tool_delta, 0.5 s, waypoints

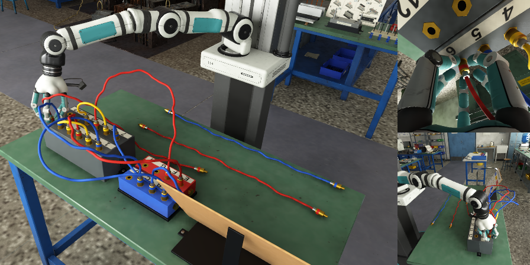R -475 662 1006, -11 96 -25, -51 -27 -82, 33, tips 0 -24 146, 22 -7 147, 16 21 147, -14 19 147, -22 -7 147. Base. Camera 798, 4 57 82, 100 -6 0

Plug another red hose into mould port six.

R502494462497498500511t500496500i505499500m503506500r497504500l495498500 B500500500
